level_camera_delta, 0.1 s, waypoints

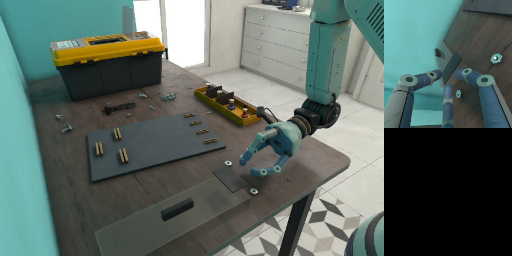R 132 389 465, -82 26 -51, 23 96 13, 26, tips 0 -21 146, 18 10 147, -18 11 147. Base. Camera 453, -1 53 85, 100 1 0

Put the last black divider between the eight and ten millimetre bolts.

R501510500500500500501t500500501i500500500m500500500 B500500500
